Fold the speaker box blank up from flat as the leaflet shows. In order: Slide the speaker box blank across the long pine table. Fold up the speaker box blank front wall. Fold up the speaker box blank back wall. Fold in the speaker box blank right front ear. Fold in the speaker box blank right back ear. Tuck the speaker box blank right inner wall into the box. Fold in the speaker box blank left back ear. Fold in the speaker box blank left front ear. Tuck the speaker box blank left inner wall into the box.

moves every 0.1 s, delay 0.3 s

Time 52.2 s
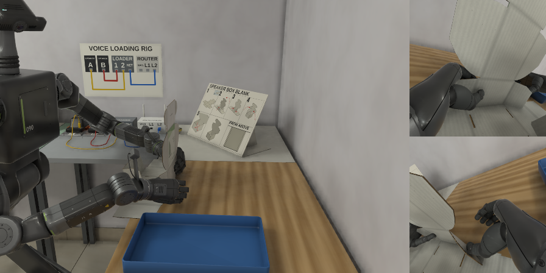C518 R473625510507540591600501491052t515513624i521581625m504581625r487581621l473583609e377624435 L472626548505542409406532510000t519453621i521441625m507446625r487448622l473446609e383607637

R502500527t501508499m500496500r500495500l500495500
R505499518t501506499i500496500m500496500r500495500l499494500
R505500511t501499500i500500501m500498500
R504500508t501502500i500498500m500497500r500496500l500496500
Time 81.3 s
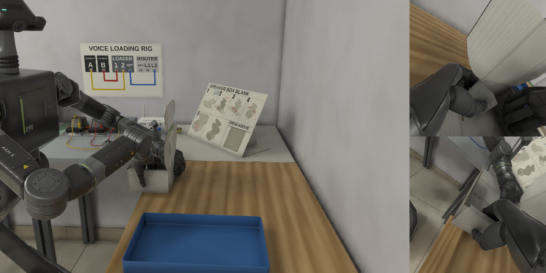C518 R449630521500600500509500600003t516542621i521560624m504561624r488562620l473562609e408595434 L470625547492527404400499508031t515478625i521431626m504432626r488431622l473429609e388600640

L502499509i500499500
hold
hold
L501500499
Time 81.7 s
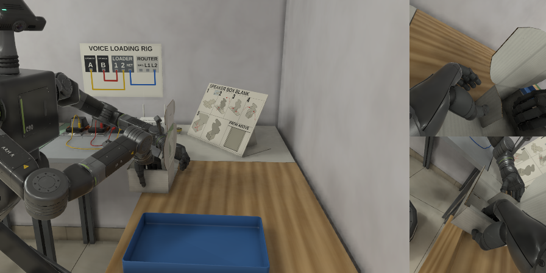C518 R449630521500600500509500600003t516542621i521560624m504561624r488562620l473562609e408595434 L472625559492530405400499508047t515485625i521423626m504422626r488422622l473420609e384598644

hold
L492499506503502499500
L477498518507505499500
L464497529511507499500e478463526
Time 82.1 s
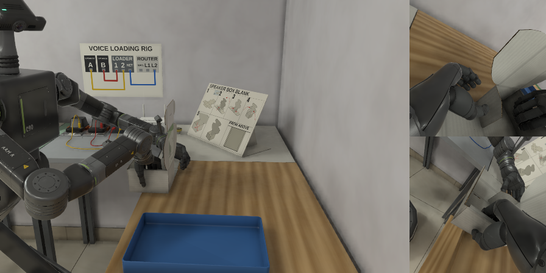C518 R449630521500600500509500600003t516542621i521560624m504561624r488562620l473562609e408595434 L472625560492530405400499508046t515484625i521423626m504422626r488422622l473420609e384598644

L459497532512508498500
L460497527511508498500
L463498519509508499500e478466516
L466498514507507499500e484466512
